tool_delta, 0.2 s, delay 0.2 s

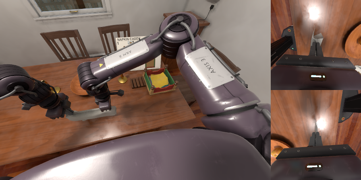R -156 504 216, -1 100 0, 20 0 -98, 2. L -360 486 175, 0 100 0, -20 0 98, 2. Base. Head -12 56. Camera 666, 0 83 56, 100 0 0

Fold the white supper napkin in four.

R497500501500501500498 L505501502500500500501 B500502500
